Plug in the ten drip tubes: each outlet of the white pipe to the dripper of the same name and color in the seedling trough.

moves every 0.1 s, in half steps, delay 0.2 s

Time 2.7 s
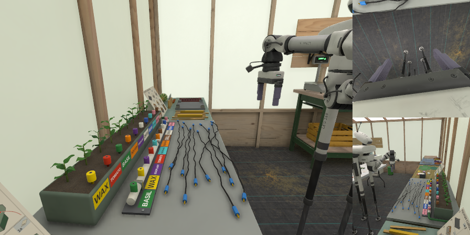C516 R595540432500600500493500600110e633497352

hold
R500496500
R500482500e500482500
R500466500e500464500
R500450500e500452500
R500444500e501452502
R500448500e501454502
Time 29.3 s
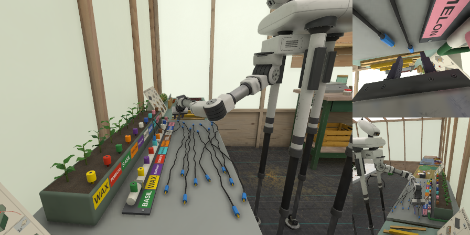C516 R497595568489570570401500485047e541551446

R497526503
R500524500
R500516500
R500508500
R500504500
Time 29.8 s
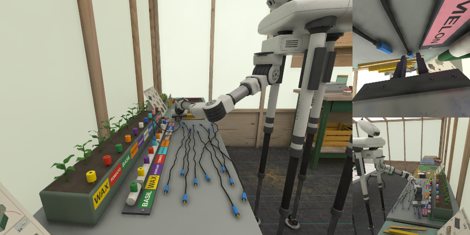C516 R496600569489570571401501484026e542553448

hold
R500500500500498500475
hold
R500500500500500500500
hold
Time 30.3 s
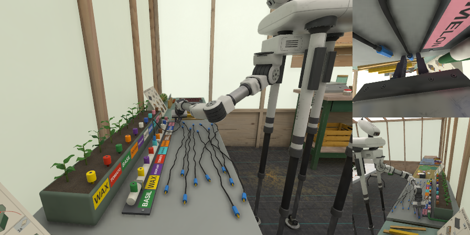C516 R496601569489570571401501484026e542554448

hold
hold
hold
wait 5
R499482498496504500500
R499462496489508500500
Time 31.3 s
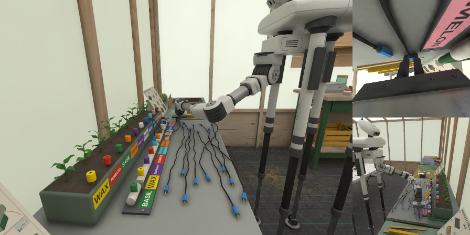C516 R496601569489570571401501484013e542554448

R497442493480514499500e464434513
R497432486473520497500e456414521
R495426481470522499500
R495426476468524499500
R493426470468524501500
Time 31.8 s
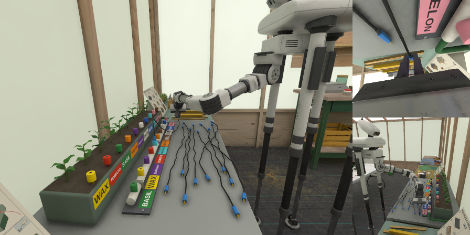C516 R496591568496578562400500493013e536542450

R491428465469524503500
R491432459469522503500e484418519
R489434453470522505500
R486438450468524506500
R484442446469524507500
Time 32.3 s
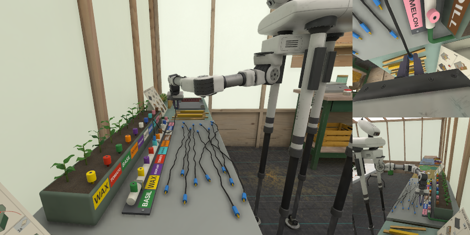C516 R494570559506593536401500516013e528517457

R482446445469524509500
R480450441470524511500
R477454438470524511500e505444502
R474458435470522511500e508444499
R471462434473522512500e509448497
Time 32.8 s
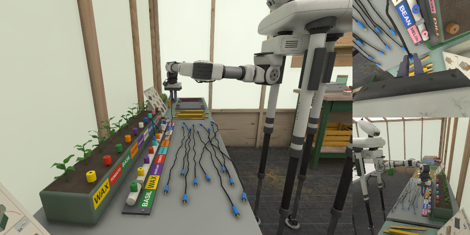C516 R491557546504599511406500535013e528505460

R471468434473524514500
R466472432472524517500
R461476431473524519500
R457484435475524518500
R455490436475524520500e514474480
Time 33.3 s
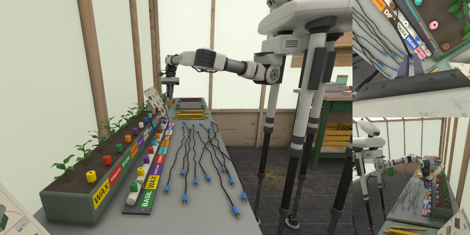C516 R483548527489598485417500555013e531492457

R449500438478524521500e512480481
R447504443478524521500e512484481
R443516451479524523500e507494485
R440524458479524525500e506498487
R439534467481524524500e501508491
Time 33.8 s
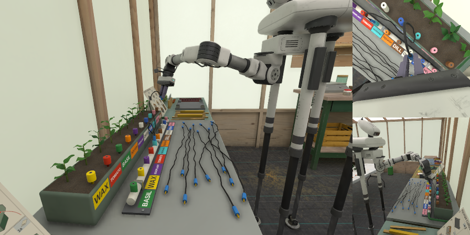C516 R470547512468590469431500572013e534488452

R440540476483524523500e498514494
R450542487487520522500
R464540494488516519500
R479530501492512514500
R490520502496508508500
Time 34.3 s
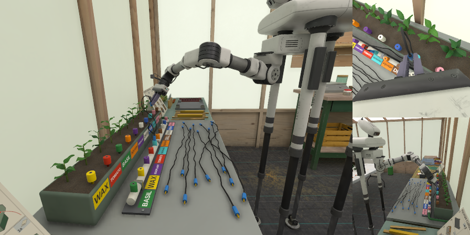C516 R457555505446577465445499583013e534490451

hold
hold
R500500500
hold
hold
R502512506498500505500
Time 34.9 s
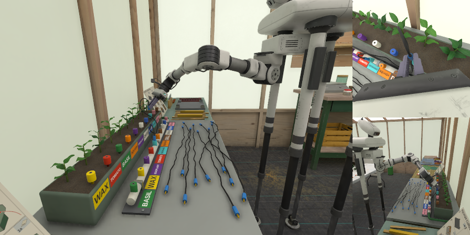C516 R454560505439572466450499586013e533493451

R504524511496500508500
R502526512
R500518506e496504508
R500512500
R501510497
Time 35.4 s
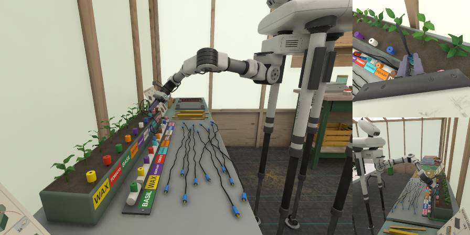C516 R454564507437569464450499586013e532495453

R499516498
R499520498
R499526498500500496500
R499532496
R497528497502500495500
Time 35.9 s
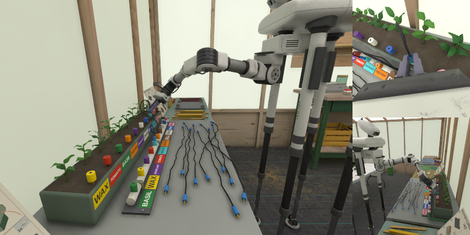C516 R455565507436568464450498587013e531495453

R497534497
R497536497504500492500
R497538497
hold
hold
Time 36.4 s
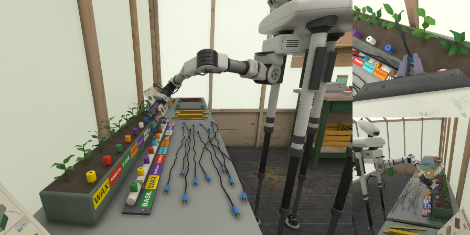C516 R455566507436569465450498587013e531497453

hold
R499522496
R499512498500500496500
R499504498499500498500e501494502
R499498498498500501500e501488504
R499496498e501494502
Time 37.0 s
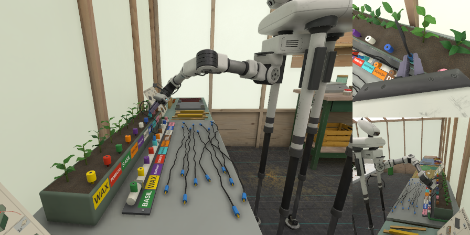C516 R455567507437569465450498587013e531497453

hold
hold
R499498498500498500513
R499500498
hold
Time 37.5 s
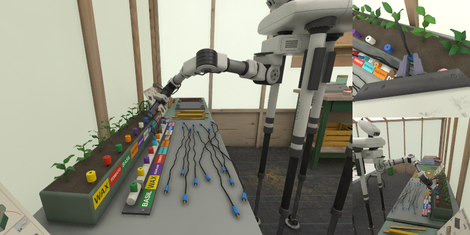C516 R455567507437569465450499587013e531496453

hold
hold
hold
hold
hold
hold
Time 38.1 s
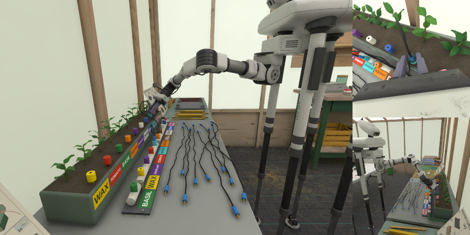C516 R454567506437569464449499586026e531496453

R514484508500500500504
R526468514503500497500
R535454515510498486500
R536454512514496474500e513470484
R531456510518494468500
R529460510518492468500
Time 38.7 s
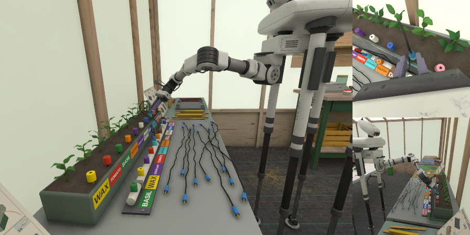C516 R459561509440572466449498586029e532493452

R531462508520492467500
R533462509520492467500
R536464510520490469500
R540466515522490468500
R545472517522488468500e504502492
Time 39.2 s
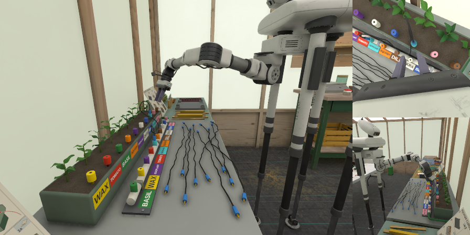C516 R467550511465591477444499583030e535490449

R548478520521488471500e502504493
R551486523521486471500e501512491
R552494525524486472500e500522487
R555506527524484472500e500532483
R555514528524484474500e501534480
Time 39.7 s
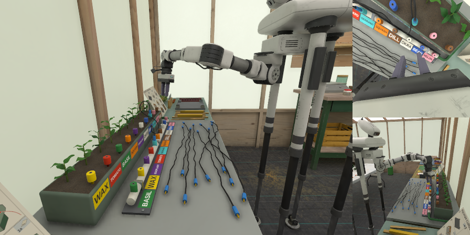C516 R479543516492599494436499577030e535491447

R554524529525482476500
R551532528523480476500
R546540526524480478500
R543548524525478480500
R537556520525476482500
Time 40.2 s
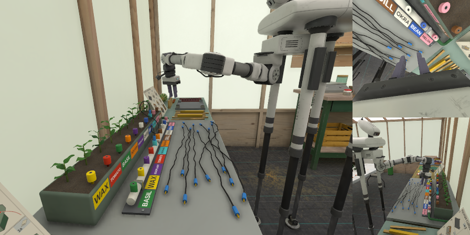C516 R494548524515597519423499564030e536504440

R533562520525476482500e522570462
R525566516524474485500e528568460
R522568513523472487500e531570463
R519570510524470489500e538574460
R514568510522470492500
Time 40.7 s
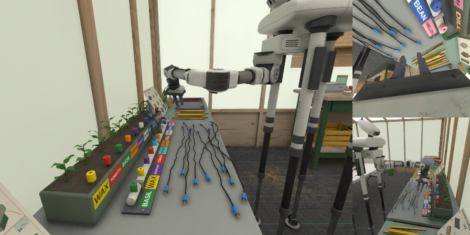C516 R501562529522589541412500548030e540518432

R512570508521468494500
R509570507519466495516
R506572504518464496500
R503570503515466499500e548554476
R503560503511470500500
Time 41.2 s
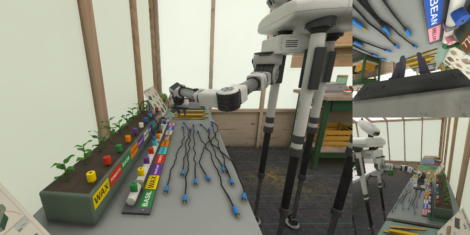C516 R505582531512576564402500518030e554540422

R503546501508474499500
R502532499506482500500
R502520499504490500500
R500508500
R500504500500498500500
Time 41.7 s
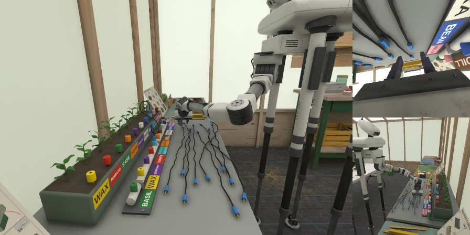C516 R505594531497571571400500497046e561548419

hold
R500500500
hold
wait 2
R497506503500496500479
R494514507500494500500
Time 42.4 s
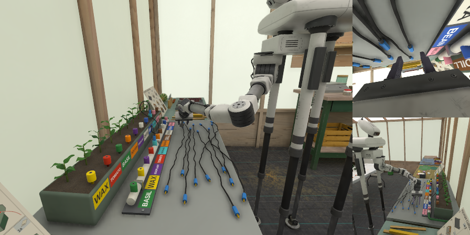C516 R505595531496570571400499494046e562549419

R496522506
R496526501e497504503
R498524501500498500500e499504503
R500518500e501504502
Re503504501
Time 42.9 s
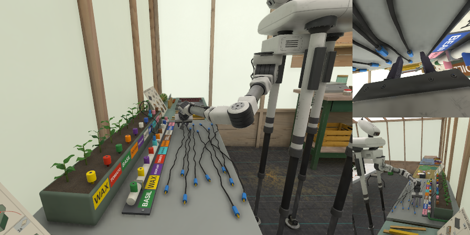C516 R504600532494570571400500491046e562550420

R499506496498500501500
hold
R497506499498500501475
hold
hold
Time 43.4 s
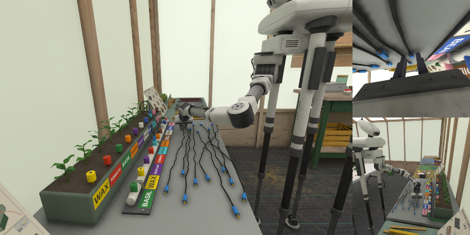C516 R505601532494570571400500491014e562551420

hold
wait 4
R494486496494502502500
R493468492487506500500
R494450485478514499500
R495444476472520500500
